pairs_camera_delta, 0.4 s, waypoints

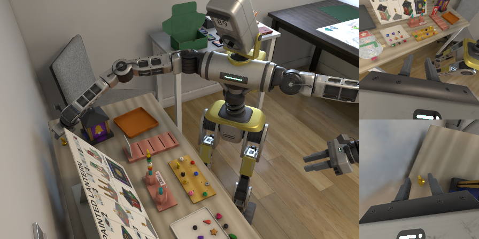R -558 67 1391, -50 43 75, 51 -56 66, 44. L 425 146 975, -78 33 54, 25 -62 75, 32. Base. Camera 1003, -1 -77 -64

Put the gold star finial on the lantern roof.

R: position x=-2 y=+27 z=+24 rotation rx=-0.2 ry=-1.2 rz=-1.4 | L: position x=+0 y=+0 z=+0 | base forward=+0 left=+0 turn_left=+0.0
